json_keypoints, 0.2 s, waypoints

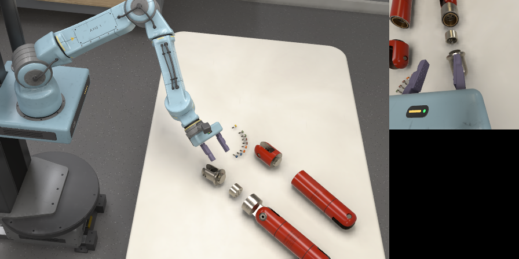R 676 -205 101, 62 -60 -50, -68 -74 4, 52. Base. Camera 627 -1206 1317, -1 67 -74, 99 8 6
{"arm": {"points": [600.7, -133.5, 161.7, 699.9, -178.7, 99.9, 651.2, -231.7, 102.4]}, "base": [0.0, 0.0, 0.000]}

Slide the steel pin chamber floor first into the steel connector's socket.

{"arm": {"points": [624.8, -156.0, 175.5, 714.4, -197.5, 98.5, 665.8, -250.3, 104.0]}}
